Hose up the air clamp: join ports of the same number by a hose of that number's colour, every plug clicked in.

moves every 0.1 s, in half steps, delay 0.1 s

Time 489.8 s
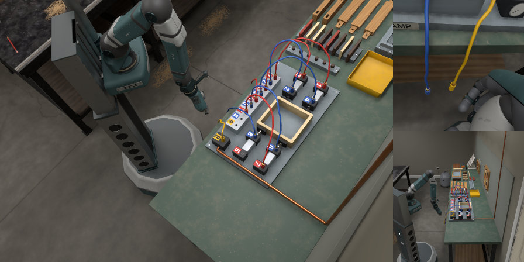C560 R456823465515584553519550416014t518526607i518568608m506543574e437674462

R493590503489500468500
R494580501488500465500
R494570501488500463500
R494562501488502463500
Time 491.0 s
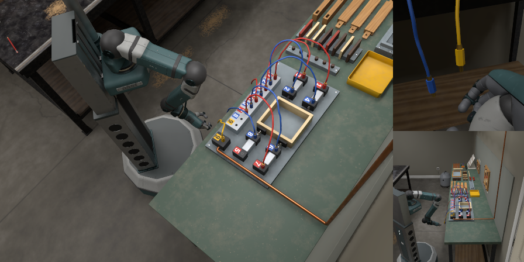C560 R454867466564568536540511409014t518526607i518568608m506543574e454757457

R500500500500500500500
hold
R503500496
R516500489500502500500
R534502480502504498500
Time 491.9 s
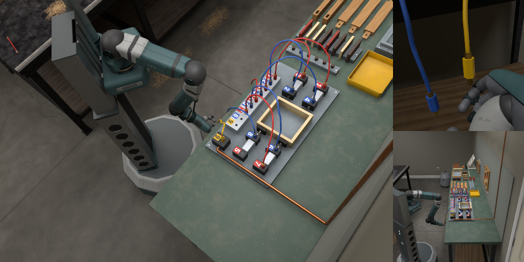C560 R467868459566567534536511408014t518526607i518568608m506543574e454752454

R548500492502498500500
R540498503500496500500
R531500510500494500500
R525500510500494500500
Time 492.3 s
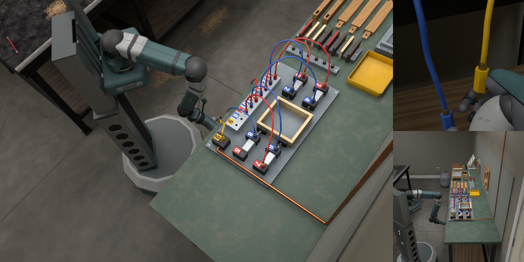C560 R477868459565567536539512409014t518526607i518568608m506543574e456748456

R515500507
hold
hold
hold
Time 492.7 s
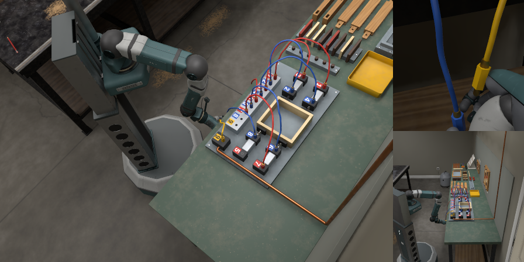C560 R479868460564567537540512409014t518526607i518568608m506543574e456747457

Rt500505500i500495500
hold
Ri500495500
Ri500495500
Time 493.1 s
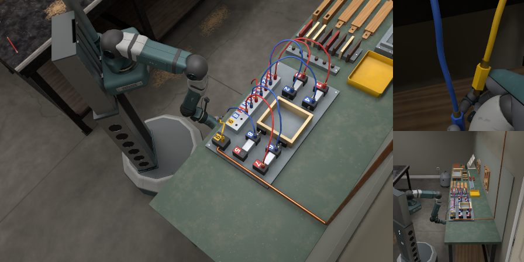C560 R479868460564567537540512409008t518531607i518563608m506543574e456747458

Rt500501500i501495500
Rt500497500i501495500
Rt500498499i500499499
Rt500501498i500499498m500500499
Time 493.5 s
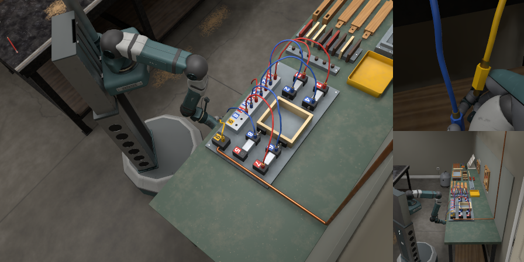C560 R479868460564567537540512409007t518529607i519559608m506543574e456747458

Rt500505498i500497498m500500497
Rt501507498i501495498
Rm500500497
Ri501495498m500500497
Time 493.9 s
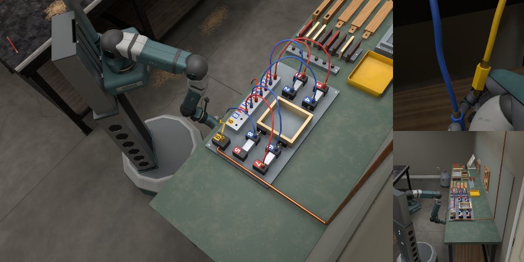C560 R479868460564567537540512409004t518532606i518559607m506543571e456747458

Ri501494498m500500497
Rt500505498m500500497
Rm500500497
Rt500510495i502490495m500500497
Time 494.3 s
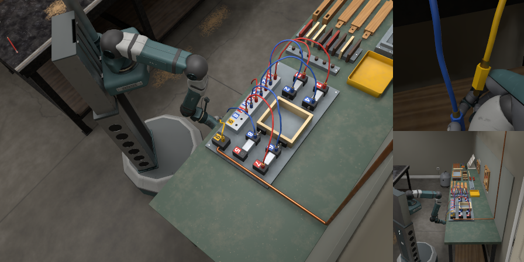C560 R479868460564567537540512409003t518533606i519558608m506543567e456747457

R500500498t501517490i503483489m500501498
R492496509500498502500t502521487i504480486m500501498
R477488526499492506500t502521487i504480486m500501498
R464476542498488510500t502521488
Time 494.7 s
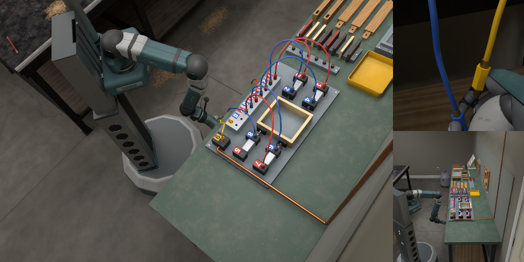C560 R477867462562569538542512410002t518534605i519557607m506544565e457746459

R456462551498484512500m500501498
R463442546497484516500
R481416529498488520500
R495398515500492522500
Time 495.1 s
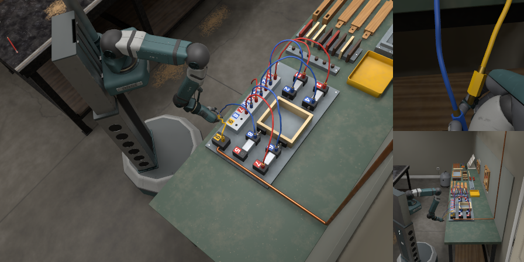C560 R469854471549576543550516415002t519535606i518558607m506545563e460731464

R501392506500492522500
R506390499500494522500
R509390494500494524500
R512392488499494526500
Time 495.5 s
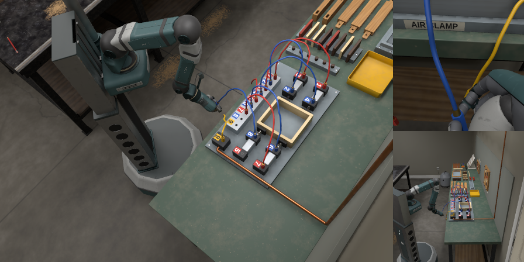C560 R469831471533583545550525417002t519535606i518558607m506545563e453695465

R515394482500494524500
R518394479498492520500
R521394473496492513500
R522396467493494505500
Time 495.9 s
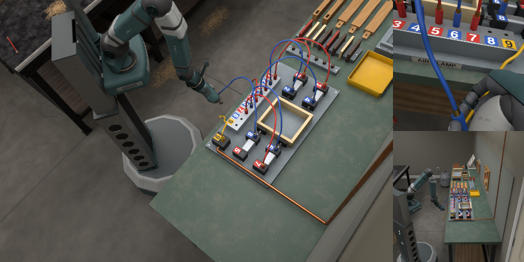C560 R471811467519587545550531419002t519535606i518557607m506545563e438673467

R524400466492494499500
R527408460490496490500
R533418451487502481500
R539436442488506476500
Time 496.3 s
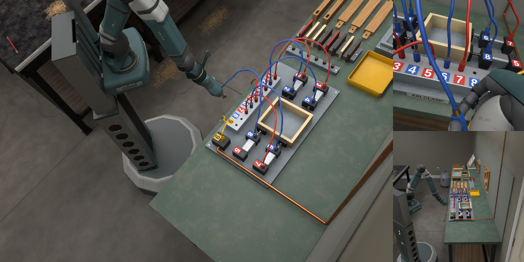C560 R478787457524589538554521418002t519535606i518557607m506545563e415655470

R541462438489512470500
R541486438489514468500
R539502442492514466500
R539512440494516466500
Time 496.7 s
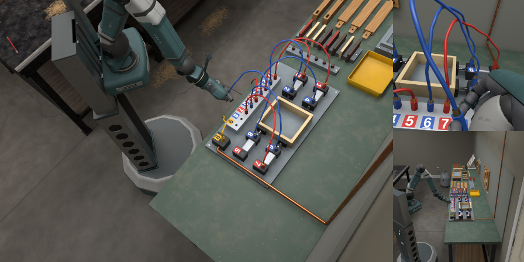C560 R487782445544585529550504413002t519535606i518557607m506545563e415656467

R542520436496518467500
R539528442499516473500
R529536452505516481500
R518540469508514487500
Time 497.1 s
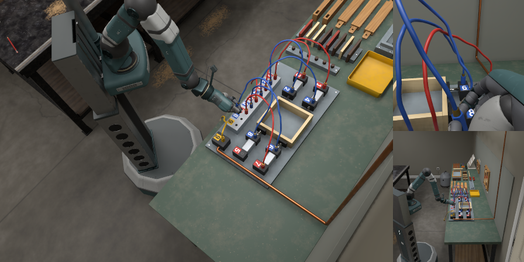C560 R497788431566572521537494407002t519535606i518557607m506545563e429669457

R507540485510510492500
R499536494509508494500
R496534497509508495500
R498524498507506497500
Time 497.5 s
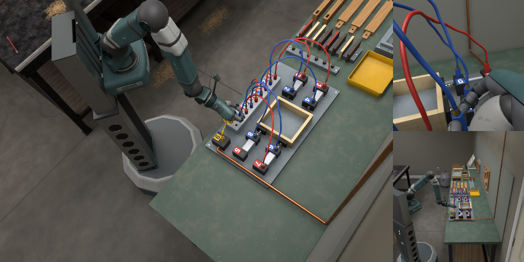C560 R498795429570568521531498405002t519535606i518557607m506545563e434675453

R500512500502502498500
R500502500
hold
Rt501520488i505479485
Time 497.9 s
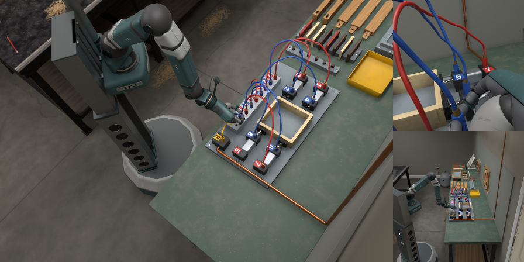C560 R498797429572566522529499404002t519535606i518557607m506545563e436678452

hold
hold
hold
hold
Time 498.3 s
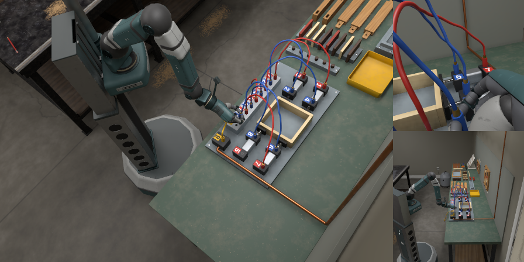C560 R498797429572566522529499404002t518534606i518557608m506545563e436678452

hold
hold
hold
hold
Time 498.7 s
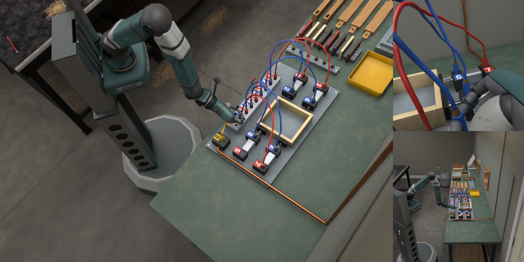C560 R498797429571567522529499404002t518534606i518557608m506545563e436678452

hold
hold
R500502500497500491500
R502502502495502483500
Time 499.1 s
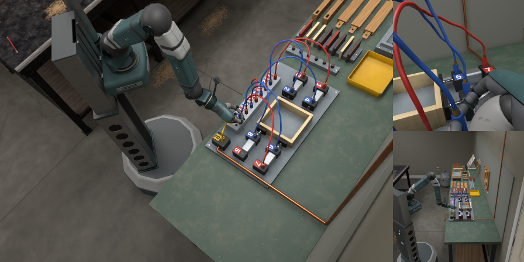C560 R498797429573565521529498404002t518534606i518557608m506545563e437679452

R504504503495502481500
R502504502495502483500
hold
R502504500499500496500
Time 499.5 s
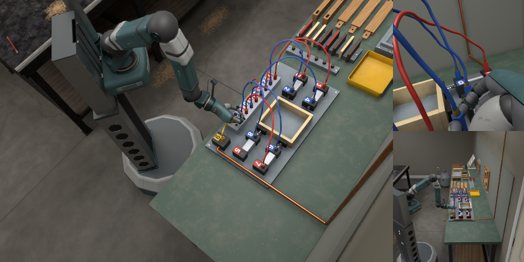C560 R499797429580557518528491404002t518534606i518557608m506545563e440684450

R500508500
R500512500
hold
hold
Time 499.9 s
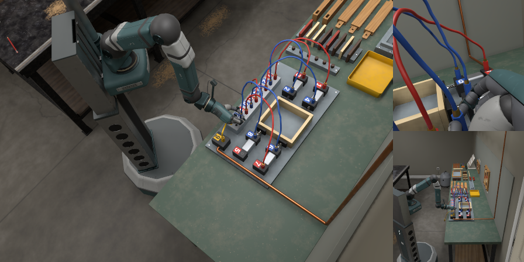C560 R499799429581556518528491404002t518534606i518557608m506545563e442687449

hold
hold
R500506500
R498512502
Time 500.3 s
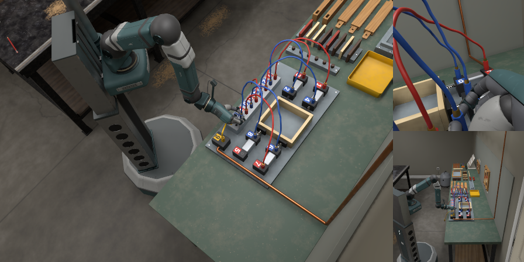C560 R499799429581556518528491404002t518534606i518557608m506545563e442687449

R498516502
R496518501502500502500
hold
R498510502t500519489i505479484
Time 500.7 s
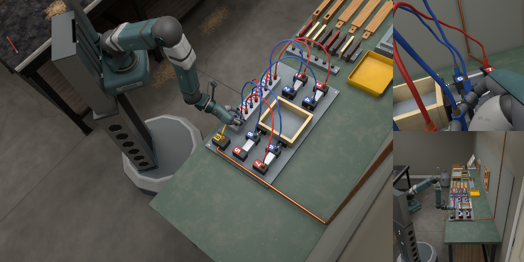C560 R499801429581556518528491404002t519535605i518558608m506545563e443689449

hold
hold
hold
hold
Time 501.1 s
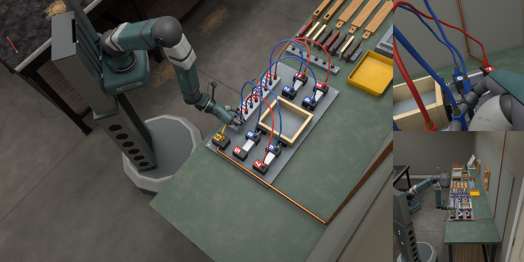C560 R499802429580557518528491404002t519535605i519557608m506545563e443689449

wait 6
R500504500t499516492i504482487
R500498500500500500500t499506497i501492496
R500490500t500499500i500501500
R498480500t501497500i500503500
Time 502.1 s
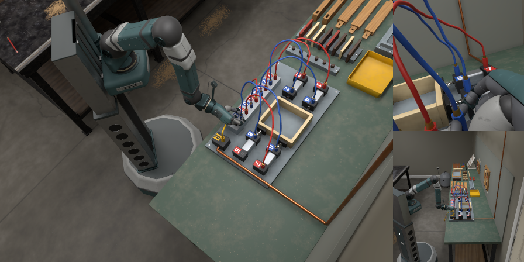C560 R499801429580557518528491404002t518534606i518557608m506545563e443689449

R496476499t501495500i500505500
R496480501
Rt500498500i500504500m500499502
R500498500t499500500i499502500m500499505
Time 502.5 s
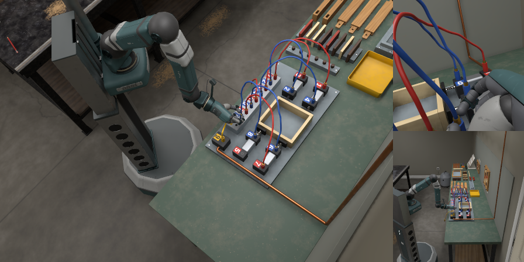C560 R498797430580557518528491404010t519529606i518562608m506545563e441684450

R500500500m500500506
Rm500500506
Rm500500506
Rm500500502
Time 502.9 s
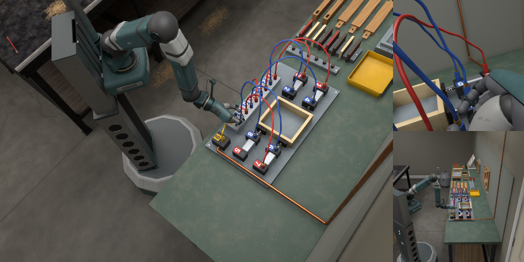C560 R498797430580557518528491404010t518530606i518564608m506545568e440684450

Rt500505501i501495500m500499504
R500498502
R500496502t500504500i501495499
R502496502t500502500i501494500
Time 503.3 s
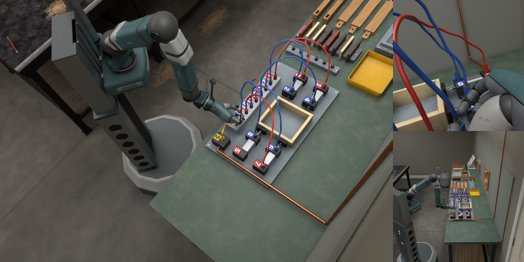C560 R498797430580557518528491404003t518534607i518560608m506543574e440684450

Ri500495500
Rt499501500i500495500
Rt500502500i500500499
Rt500499499i500499499
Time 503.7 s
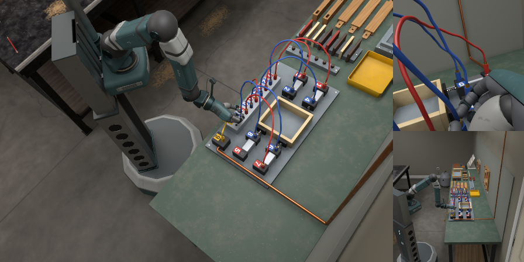C560 R498796430580557518528491404000t518535607i519556608m506543574e440684450

Rt500505497i501493497m500500499
R500506500t501511493i502487493m500500497
R502512498t502516491i504484490
R502520500i503484490m500500497
